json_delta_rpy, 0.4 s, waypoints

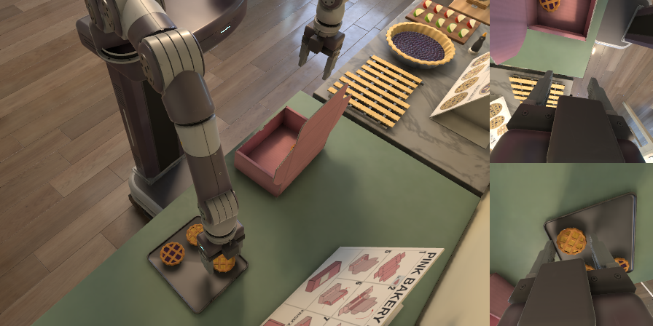R 523 -342 33, 10 -2 -100, -22 -98 0, 69. L 384 189 202, -1 0 -100, -100 -1 1, 70. Base. Camera 734 -599 876, -34 48 -81, 76 64 7

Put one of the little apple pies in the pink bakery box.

{"right": {"position": {"x": 0.3, "y": 0.3, "z": -8.8}, "rotation": {"roll": 0.0, "pitch": -0.2, "yaw": 0.0}, "grip": 0.50}, "left": {"position": {"x": -0.4, "y": 0.1, "z": 0.1}}, "base": {"forward": -0.1, "left": -0.2, "turn_left": 0.0}}
